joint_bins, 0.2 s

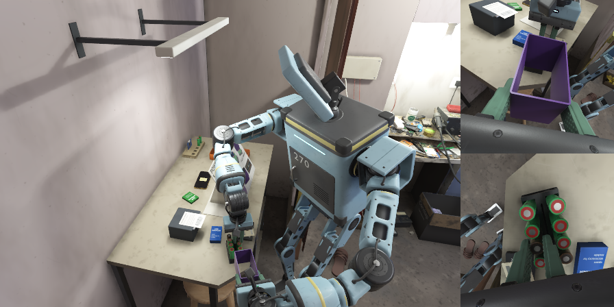R joints 100 9 -108 86 88 -70 8, 449 6 65, -1 2 -100, 94 -34 -1, 17. L joints 81 38 -73 56 -46 87 -99, 530 207 143, -27 -82 -50, -95 32 -1, 59. Torso joints 487. Base. Camera 833 641 973, -40 -73 -55, -87 49 -1

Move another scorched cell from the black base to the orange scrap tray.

131 129 130 131 130 125 129 21 128 128 128 128 128 128 128 116 128 128 128 128
